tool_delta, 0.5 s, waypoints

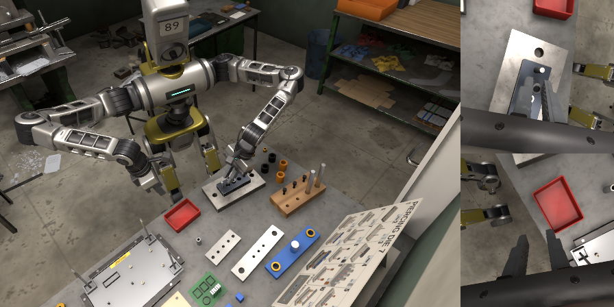R -261 791 595, 22 97 12, 46 0 -89, 27. L -32 843 676, -41 90 -11, -59 -17 79, 14. Base. Camera 935, -2 73 69, 100 3 0

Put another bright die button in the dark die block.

L495497509500501500493 B500500500
